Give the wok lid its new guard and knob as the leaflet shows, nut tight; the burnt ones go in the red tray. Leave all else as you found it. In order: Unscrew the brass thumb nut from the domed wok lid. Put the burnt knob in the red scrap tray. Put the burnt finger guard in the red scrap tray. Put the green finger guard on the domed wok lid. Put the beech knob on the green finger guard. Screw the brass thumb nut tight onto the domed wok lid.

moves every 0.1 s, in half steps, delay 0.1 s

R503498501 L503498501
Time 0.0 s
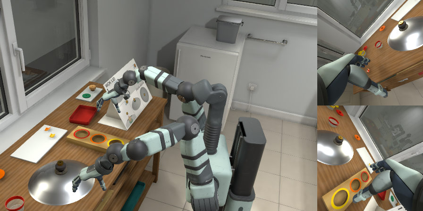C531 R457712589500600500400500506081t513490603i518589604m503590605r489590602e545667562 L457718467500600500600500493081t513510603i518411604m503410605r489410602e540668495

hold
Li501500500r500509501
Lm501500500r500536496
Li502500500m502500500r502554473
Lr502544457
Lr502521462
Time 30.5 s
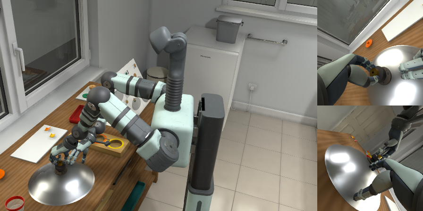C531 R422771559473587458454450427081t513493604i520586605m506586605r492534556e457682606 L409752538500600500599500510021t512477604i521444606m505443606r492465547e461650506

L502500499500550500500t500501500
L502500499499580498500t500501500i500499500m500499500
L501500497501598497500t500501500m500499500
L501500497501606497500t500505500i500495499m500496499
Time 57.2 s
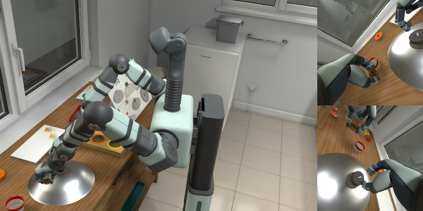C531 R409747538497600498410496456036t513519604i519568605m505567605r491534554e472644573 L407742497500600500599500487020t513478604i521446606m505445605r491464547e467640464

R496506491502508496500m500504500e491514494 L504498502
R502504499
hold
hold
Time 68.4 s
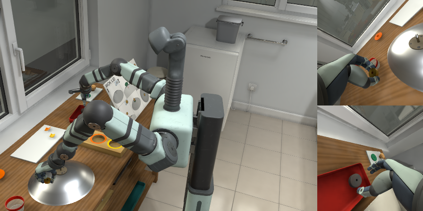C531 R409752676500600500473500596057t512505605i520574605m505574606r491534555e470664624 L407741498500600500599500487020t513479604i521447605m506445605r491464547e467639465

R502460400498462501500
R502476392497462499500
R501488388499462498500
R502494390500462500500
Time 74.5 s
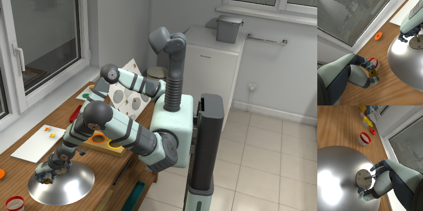C531 R408764537500600499408500461038t512505598i512575601m505536562r491534556e462660577 L407742497500600500599500487020t511478604i520446606m504445605r491464547e467639465

R505514504t500501500i500499499
Rt500503500i501495499m500500499r500500499
Rm500500497r500500497
hold
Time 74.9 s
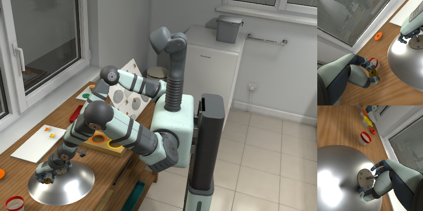C531 R408765537500600499408499461038t512506598i512575600m505536562r492534555e461661577 L407741497500600500599500487020t513478604i520446606m504445605r491464547e466640465

R504512502t500503500m500500497r500500498
Rr500501498
R507508503 Lt500489497m501504499
R507506503
Rr500500501
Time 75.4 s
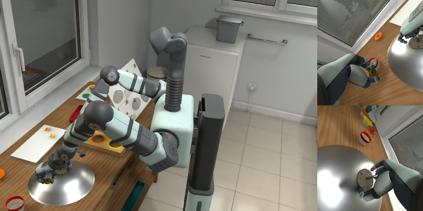C531 R408765537500600499408499461038t513505598i512574600m505536558r492535551e462661577 L407741497500600500599500487020t512478604i520446606m505445605r491464547e466640465

Rm500500501
hold
R504508502
hold
hold
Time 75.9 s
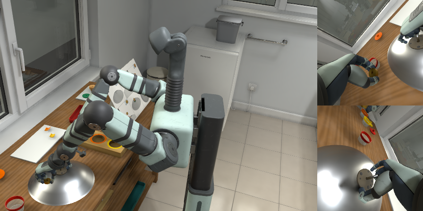C531 R407765537500600499408499461038t513505598i513574600m505536559r492535552e461661577 L407741497500600500599500487020t511478604i520446606m505445606r491464547e466640465

R504500502 Lt503490498m500505498
R502490503t500502500i500497500m500500501r500499501
R501474502t500499500i500500499m500500502r500499502
R500460500t500497500i500504499m500500503r500499503
R503462501i500504499m500500503
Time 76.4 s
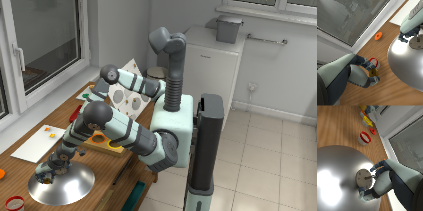C531 R407761537500600499408500460036t513506598i513572599m505536560r492534553e463657578 L407742497500600500599500487020t513478604i520446606m505445605r491464547e467639465

R504474502
R503486501
hold
R501498502
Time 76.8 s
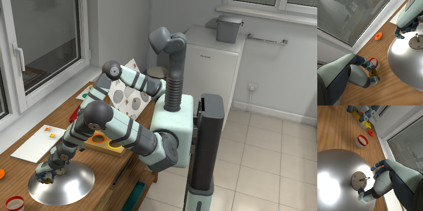C531 R408757537500600499408500461040t513504598i513575599m505536562r492533555e464655578 L407741497500600500599500487020t513478604i520446606m505445605r491464547e467639465

hold
hold
R503504501
R503510501
R504522502
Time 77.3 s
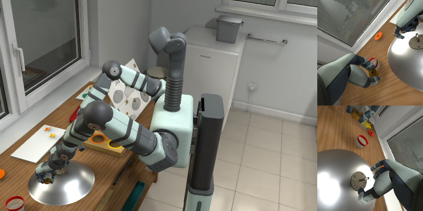C531 R407757537500600499408500461040t513504598i513576598m505536563r492533555e464655578 L407741497500600500599500487020t513478604i520446606m505445605r491464547e467639465

R504530502
R504534502
R503532501
R503522501
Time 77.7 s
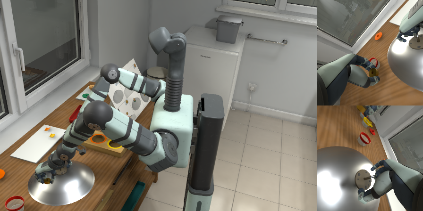C531 R408764537500600499408500461040t513504598i513576598m505536563r492533555e462660577 L407741497500600500599500487020t513478604i520446606m505445605r491464547e467639465

R503512501 Lt500489497
R504512502
hold
hold
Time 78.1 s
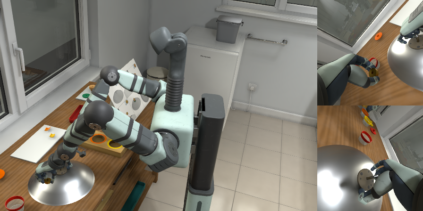C531 R408765537500600500408500461040t512503597i513576598m505536563r492533555e461661577 L407741497500600500599500487020t512478604i520446606m505445605r491464547e466640465

hold
R504508502t501502498i500498498
R504506502t501505494i500495494
hold
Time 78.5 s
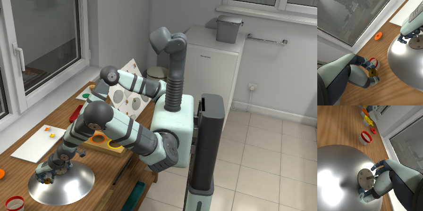C531 R408765537501600500408500461039t512504596i513575597m505536563r492533555e461661577 L407741497500600500599500487020t512478604i520446606m505445605r491464547e466640465

Rt500503498i500494496
R501500502t500498503i501495498
Rt500505499i501496500 Lt502490497
Rt500512497i501491499m500500498r500501498
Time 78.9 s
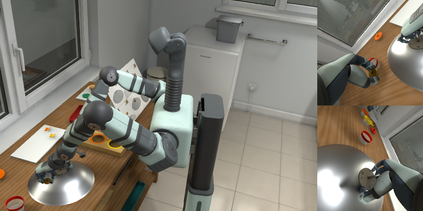C531 R408766537500600499408500461034t513506594i513569592m505536563r492533555e461661577 L407741497500600500599500487020t512478604i520446606m505445605r491464547e467639465

Rt500510497i500496501m500500497r500500498
Rt500506499i500498501r500500498
Rt500504499i500497500m500500498r500500498
hold
R502502503
R504498502
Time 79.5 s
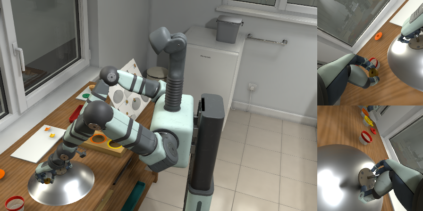C531 R408765537500600499408500460031t513509592i513569592m505536559r492534552e461661577 L407741497500600500599500487020t512478604i520446606m505445605r491464547e466640465

R504494502
R504486502
R504476502
R504466502t501505499i501495499m500500499
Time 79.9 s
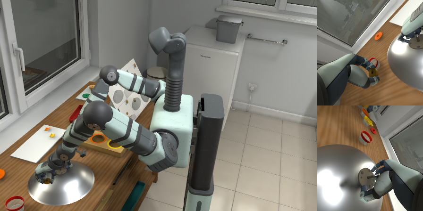C531 R408764537500600499408500460031t513510591i513569593m505536559r492534552e462659577 L407742497500600500599500487020t512478604i520446606m505445605r491464547e467639465

R503460501t501506499i501494499
R501456502i501493499r500501499
R501452502t500508498i501491497m500500499e513474513
R501452502t500509498i501490497e513474513
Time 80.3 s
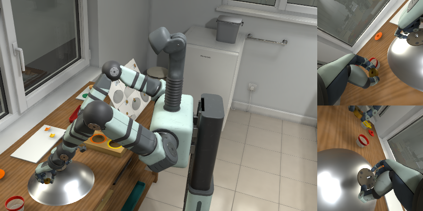C531 R408757537500600499408500461031t514510591i513570593m505536558r492534551e464654578 L407741497500600500599500487020t512478604i520446606m505445605r491464547e467639465

R504452502m500500498r500500499e516472509
R501450509500504500500t499509498i501488496e517470508
R501450530500512500500e520468518 Lt503490498m499505498
R500452556500522500500t499511497i502487496m500501499r500500499e522466529
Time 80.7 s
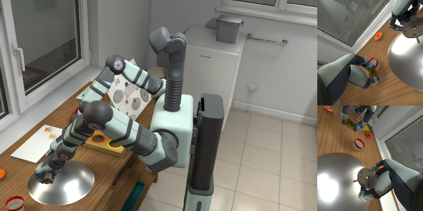C531 R408747538500600499408500462030t514511592i513570592m505537556r492535550e468648580 L407741497500600500599500487020t512478604i520446606m505445605r491464547e467639465

R498464586500530500500e520472540
R498478603500534500500t499512497i502485496m500501499
R497488613500534500500t499513497m500500499r499501499
R497494613500534500500i502484495
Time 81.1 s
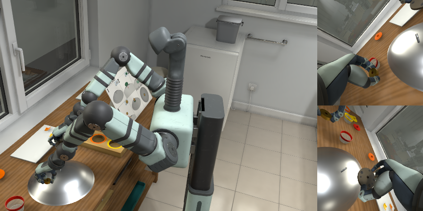C531 R407739557500600499401500484031t514511592i513570592m505538555r492535549e474640591 L407741497500600500599500487020t514479604i520446606m504446605r491464547e466639465

R498498610500536500500t500514496i503483495m500500499r500501499 Lt500489498m500503499
R498500610502536499500
R496498612502536499500t500516495i503482494m500500499r500500499
R497498613503536501500
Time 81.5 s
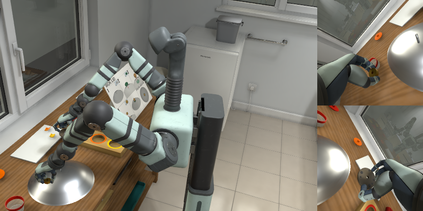C531 R406739581500600499400500510030t514511592i513570592m505538554r492536548e476639600 L407741497500600500599500487020t513478604i520446606m504445605r491464547e467639465

R499498612501534502500
R497500613500536500500
R496500612500536500500
R496500612502536499500
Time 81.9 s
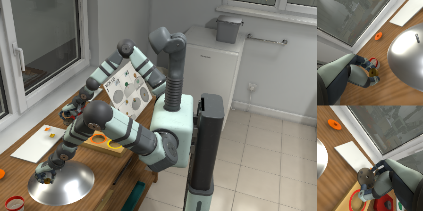C531 R405739604500600499406500535030t515511592i513570592m505537554r491536548e477640608 L407741497500600500599500487020t513478604i520446606m504445605r491464547e467639465

R497498613500536500500
R497498613501536502500
R498498610501534502500
R498500610502534499500
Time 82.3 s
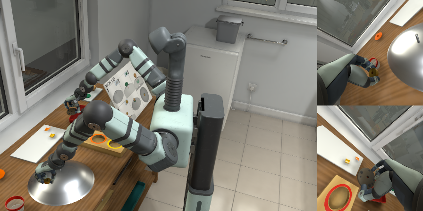C531 R405739625500600499417500556030t515511592i513570592m505537554r491536548e478643614 L407741497500600500599500487020t513478604i520446606m504445605r491464547e467639465

R497504609502536499500t498515495m500501499r500501499
R498512610500536500500
R498526603501534502500
R499544595501536502500
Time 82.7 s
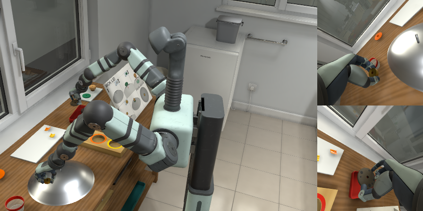C531 R404740649500600499434501575031t514511592i513570592m505538553r491537547e475649619 L407741497500600500599500487020t513478604i520446606m504445605r491464547e467639465

R499566576502536499500
R500580556502534499500
R499570530501526502500 Lt500490497m501504499
R502550513501518502500
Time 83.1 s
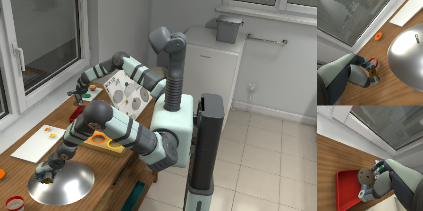C531 R403753666501600500455501589031t514511592i513570592m505538553r491537547e468664622 L407741498500600500599500487020t513478604i520446606m504445605r491464547e467639465

R502524503
R503506498501502502500
hold
hold
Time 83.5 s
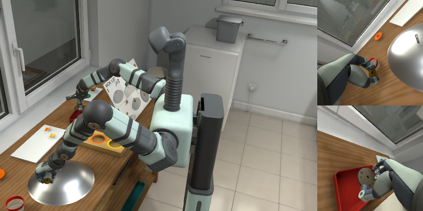C531 R403760668500600500463500593031t514511592i513570592m505538553r491537547e466671622 L407741498500600500599500487020t511478604i520446606m505445606r491464547e467639465

hold
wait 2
R502496496
hold
hold
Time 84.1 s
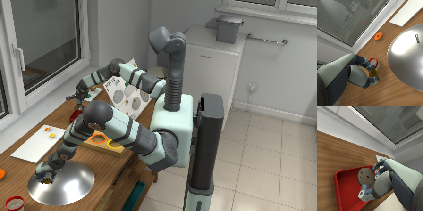C531 R403760668500600500463500593031t514511592i513570592m505538553r491537547e466671622 L407741498500600500599500487020t511478604i520446606m505445606r491464547e467639465

Lt503490498
hold
R502500499
R503504498
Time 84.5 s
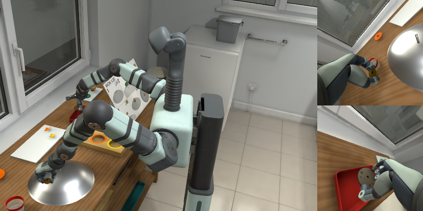C531 R403760668500600500463500593031t514511592i513570592m505538553r491537547e466671622 L407741498500600500599500487020t512478604i520446606m505445606r491464547e467639465

R502510496
R502518496
R502526499
R503534498
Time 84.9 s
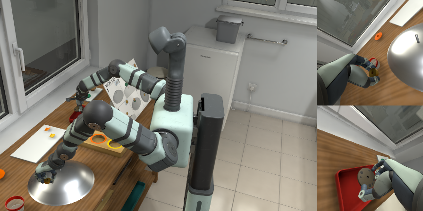C531 R403763667500600500463500593031t514511592i513570592m505538553r491537547e465673622 L407741498500600500599500487020t513478604i520446606m505445606r491464547e467639465

R503542498
R502550499
R502552499
R503544498
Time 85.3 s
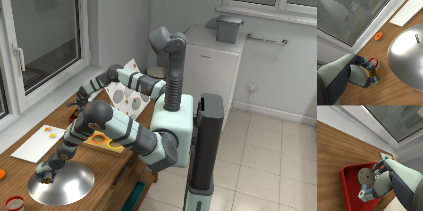C531 R403773667500600500463500593031t514511592i513570592m505538553r491537547e463683621 L407741498500600500599500487020t513478604i520446606m505445606r491464547e467639465

R503530498
R502516499
R503508498
hold
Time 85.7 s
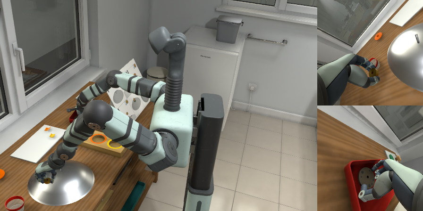C531 R403779667500600500463500593031t513511592i513571592m505538553r491537547e462687621 L407741498500600500599500487020t513478604i520446606m505445606r491464547e467639465

hold
Rt500511497i502486497
Rt500504499i501495499
Rt500499500i500500501
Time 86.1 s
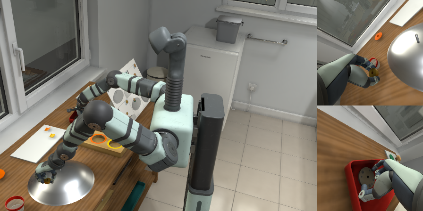C531 R403779667499600500463500593031t513512592i513571592m505538553r491537547e462687621 L407741497500600500599500487020t513478604i520446606m505445606r491464547e466639465

Ri500501501
R503500498t499499501i499502502
Rt499498501i500502503
Rt500497502i500504505 Lt500490497m499505498
Rt500492506i500507508m500499503r500499502
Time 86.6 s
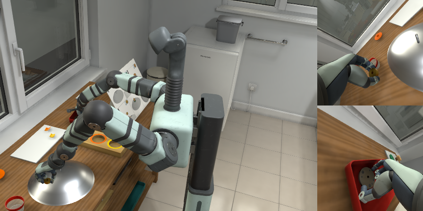C531 R403779667500600500463500593034t513509592i513573595m505538553r491537547e462687621 L407741498500600500599500487020t513478604i520446606m505445606r491464547e467639465

Rt500492506i500507507m500499506r500499504
Rt500495504i500507506m500498506r500499504
Rt500499501i500506503m500499506r500499505
R504508502r500499504
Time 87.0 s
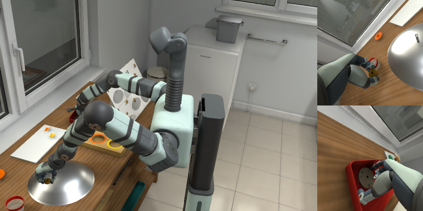C531 R402778667499600501463498593044t513502598i512580602m505536559r491536551e462686620 L407741497500600500599500487020t512478604i520446606m504445605r491464547e466639465

Ri501500500m500500503r500498504
R506506501t500503500i501493500
R506502501t500512499i501484501m500500499r501500500
R506492498t501519498i501475500m500500497r500500497
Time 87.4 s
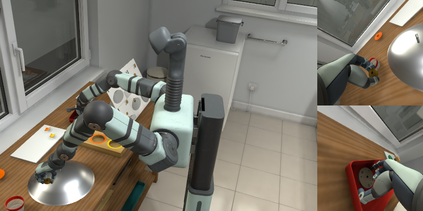C531 R402778667499600501463498593042t513504598i513581603m505536562r491533555e462686620 L407741497500600500599500487020t512478604i520446606m504445605r491464547e466640465

R505478497t502519497i502473498
R506454498t501513498m500500497
R504430499i501486498m500500497r500500498
R502416499t499485499i498518498m500500504r500500503
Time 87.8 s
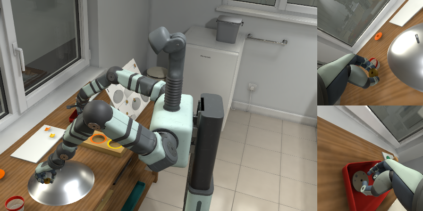C531 R403772667499600500463500593010t514523597i514554601m505536558r491534552e463682621 L407741498500600500599500487020t512478604i520446606m504445605r491464547e467639465

R502408499t499483497i498520494r500500504
R503396501t499481501i499518496
R502396499t499490502i500508499
R502414499
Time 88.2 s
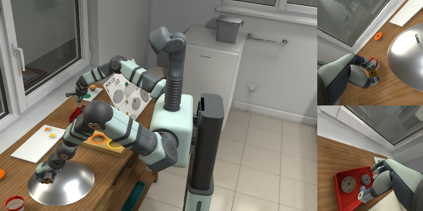C531 R403749667499600500463500593038t512505597i513575598m505536563r491534555e468663621 L407741498500600500599500487020t512478604i520446606m504445605r491464547e467639465

R502442499
R502470499
Rt501500500
hold
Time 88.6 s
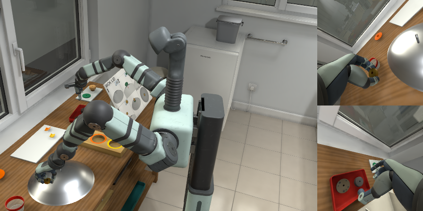C531 R403741667500600500463500593041t512503598i513576599m505536563r491534556e470659620 L407741498500600500599500487020t512478604i520446606m504445605r491464547e467639465

hold
hold
B498497505
B494492514
B489487524
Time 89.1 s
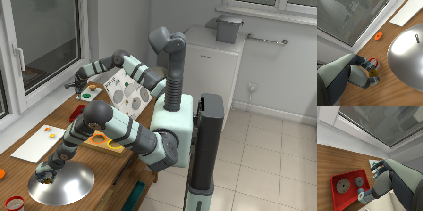C531 R402741667500600500462500593041t513503598i513576599m505536563r491534556e470659620 L407742497500600500599500487020t512478604i520446606m504445605r491464547e467639465

B484481533
B480476542
B477470551
B474466559
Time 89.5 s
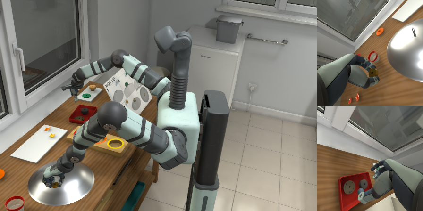C531 R397741660500600500454500589041t513503598i513576599m505536563r491534556e469659620 L418741492500600500600500496020t512478604i520446606m504445605r491464547e481639465

R501500502 B471462566
B469459571
B466455577
B465453580
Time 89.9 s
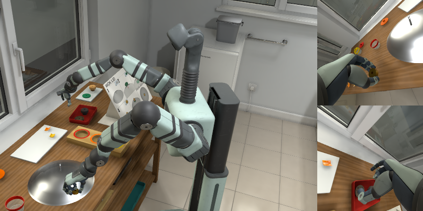C531 R388741643500600500436500577041t513503598i513576599m505536563r491534556e466659620 L444742483500600500598500518020t512478604i520446606m504445605r491464547e515639472

B464452582
B464452582
Lt502490498i499507498 B464451584
B465452582
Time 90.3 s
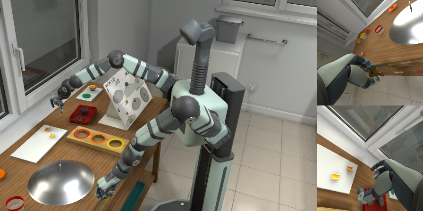C531 R383741626500600500421500562041t513503598i513576599m505536563r491534556e464659619 L471741481500600500592500538020t512478604i520446606m504445605r491464547e539639483

B466454579
B468457573
B470460569
B472464563
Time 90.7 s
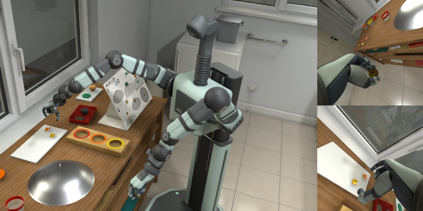C531 R381741605500600500409500542041t513503598i513576599m505536563r491534556e462659617 L501741485500600500581500559020t512478604i521447606m504445605r491464547e566640503

B475468555
B478472548
B483478539
B487484529
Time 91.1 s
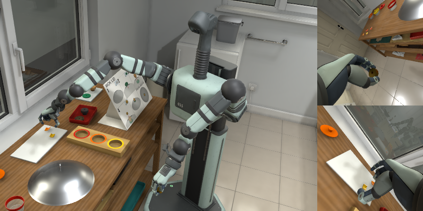C531 R383741591500600500403500526041t513503598i513576599m505536563r491534556e460659616 L521741493500600500570500572020t512478604i521447606m504445605r491464547e583640521

B491489519
B495495510
hold
hold
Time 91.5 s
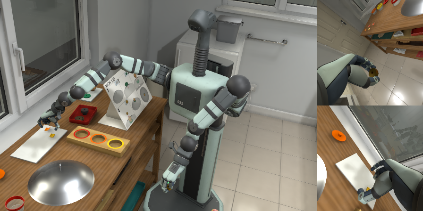C531 R384741585500600500402500519041t513503598i513576599m505536563r491534556e460659615 L528741496500600500565500576020t512478604i521447606m504445605r491464547e588640528

hold
hold
hold
R503498522500504500500t500500499
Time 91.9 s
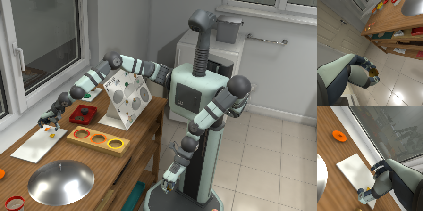C531 R384741585500600500402500519041t513503598i513576599m505536563r491534556e460659615 L528741496500600500565500576020t512478604i521447606m504445605r491464547e588639528

R503500547500506500500
R502500581500510500500
R502500605500516500500
R502500617500518500500
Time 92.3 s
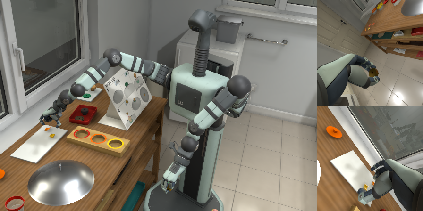C531 R384742594500600500403500524041t513503597i513576599m505536563r491534556e459656621 L528742496500600500565500576020t512478604i521447606m504445605r491464547e588639528

R505502618500518500500
R507502616500516500500
R507502616500516500500
R509500615500518500500
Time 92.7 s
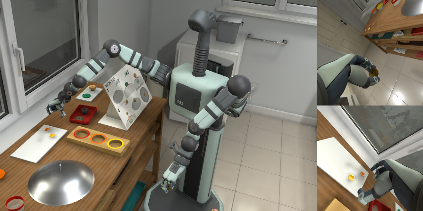C531 R384742618500600499407500536041t513503597i513576599m505536563r491534556e457651636 L528741496500600500565500576020t512478604i521447606m504445605r491464547e588639528

R511500616500518500500
R511500616500518500500
R513500615502516499500
R514500616502516499500
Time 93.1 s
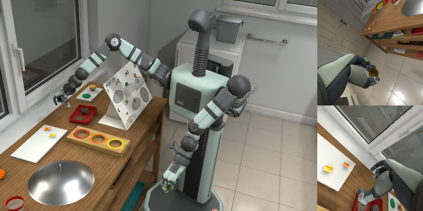C531 R386743643500600499412500547041t513503597i513576599m505536563r491534556e457649651 L528741496500600500565500576020t512478604i521447606m504445605r491464547e588640528

R516500615500518500500
R517502614501518502500
R517502614501516502500e511496531
R520502615500516500500e509490506
